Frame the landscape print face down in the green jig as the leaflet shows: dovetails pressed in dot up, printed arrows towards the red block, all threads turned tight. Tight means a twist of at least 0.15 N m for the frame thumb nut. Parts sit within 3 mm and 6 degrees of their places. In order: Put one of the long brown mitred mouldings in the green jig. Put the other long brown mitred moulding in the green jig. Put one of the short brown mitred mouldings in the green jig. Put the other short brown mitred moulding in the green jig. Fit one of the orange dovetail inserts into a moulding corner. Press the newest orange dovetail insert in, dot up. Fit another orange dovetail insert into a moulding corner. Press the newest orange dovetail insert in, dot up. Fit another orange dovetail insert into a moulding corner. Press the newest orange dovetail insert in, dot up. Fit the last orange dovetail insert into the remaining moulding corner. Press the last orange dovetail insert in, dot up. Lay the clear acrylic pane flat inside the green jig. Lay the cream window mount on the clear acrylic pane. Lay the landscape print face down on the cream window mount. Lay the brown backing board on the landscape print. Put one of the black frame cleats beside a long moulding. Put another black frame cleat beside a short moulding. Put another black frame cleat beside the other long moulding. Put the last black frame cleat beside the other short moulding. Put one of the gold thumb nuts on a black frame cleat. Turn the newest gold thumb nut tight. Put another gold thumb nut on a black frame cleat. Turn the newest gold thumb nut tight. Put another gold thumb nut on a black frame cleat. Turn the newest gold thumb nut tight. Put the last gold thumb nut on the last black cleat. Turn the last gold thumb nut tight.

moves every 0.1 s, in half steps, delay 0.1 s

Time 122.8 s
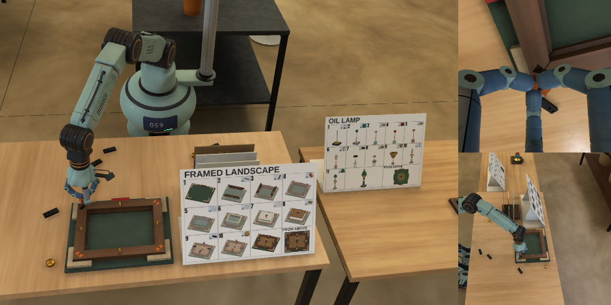C542 R406787504497600497442496418007t500490631i511505633m489505632e432689583

hold
hold
R500500500
R500502500
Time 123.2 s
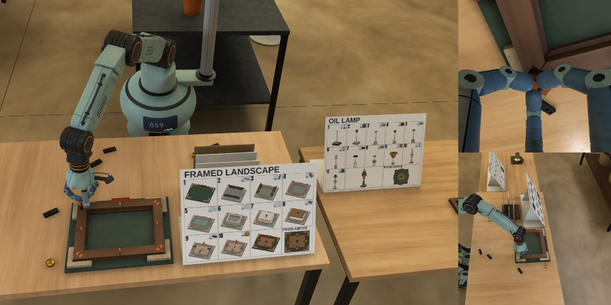C542 R406788503496600496442494419007t500490631i511505633m489505632e431691582

R500506500
R500510500501498499500
R500512500501496499500
R500510500501496499500t500504498m513497492
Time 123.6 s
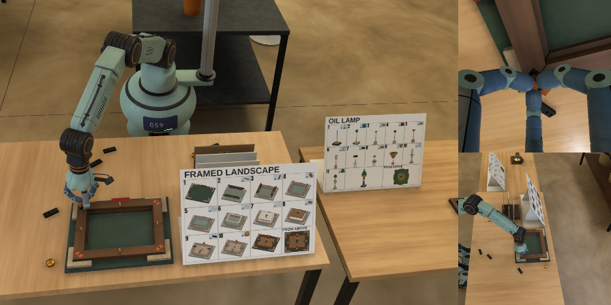C542 R406790503497600496443495418007t500490631i511505633m489505632e431692582

R500510500
R500512500
R500512500
R500510500
